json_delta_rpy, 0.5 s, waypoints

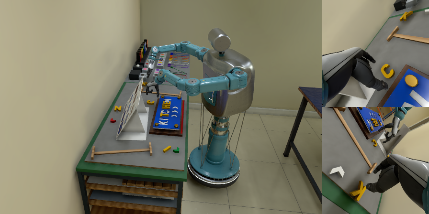R 487 -485 936, 27 -10 -96, 37 93 0, 24, tips 15 19 124, 15 74 125, 6 43 75. L 543 -157 918, -1 0 -100, -75 66 1, 51, tips 15 -2 125, 15 -92 125, 6 -44 74. Base. Camera 1015 1512 1820, -27 -82 -50, -95 30 2

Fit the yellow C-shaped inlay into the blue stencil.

{"right": {"position": {"x": 3.3, "y": -72.1, "z": -0.1}, "rotation": {"roll": -1.3, "pitch": -2.7, "yaw": -14.0}, "thumb": {"thumb_x": 0.3, "thumb_y": 0.5, "thumb_z": 0.1}, "index": {"index_x": -0.4, "index_y": -0.7, "index_z": -0.2}, "middle": {"middle_x": -0.1, "middle_y": 0.0, "middle_z": 0.1}}, "left": {"position": {"x": 10.1, "y": -14.9, "z": -30.7}, "rotation": {"roll": -0.3, "pitch": -0.5, "yaw": 7.0}, "grip": 0.52, "thumb": {"thumb_x": 0.0, "thumb_y": -0.1, "thumb_z": 0.0}, "index": {"index_x": 0.4, "index_y": -0.5, "index_z": 0.6}, "middle": {"middle_x": 0.0, "middle_y": 0.0, "middle_z": 0.4}}, "base": {"forward": 0.2, "left": 0.7, "turn_left": 0.0}}
